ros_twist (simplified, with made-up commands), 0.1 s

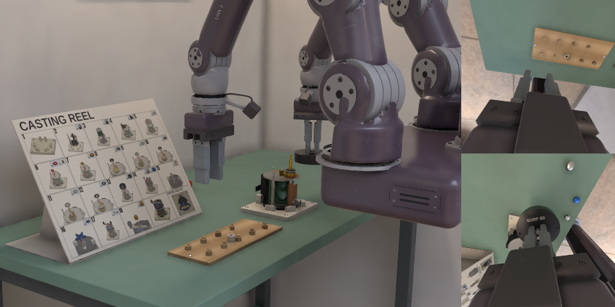R 443 -361 991, -1 1 -100, -90 -44 1, 11. L 394 131 1023, 0 0 -100, -1 -100 0, 32. Base. Camera -401 1183 1348, 57 -80 -21, -81 -58 1

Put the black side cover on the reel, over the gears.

right_twist: {linear: {x: 0.002, y: 0.021, z: 0.025}, angular: {x: 0.00, y: 0.01, z: 0.22}}
right_gripper: {position: 0.008}
left_twist: {linear: {x: 0.000, y: 0.000, z: 0.000}, angular: {x: 0.00, y: 0.00, z: 0.00}}
left_gripper: {position: 0.032}
cmd_vel: {linear: {x: 0.000, y: 0.000}, angular: {z: 0.00}}
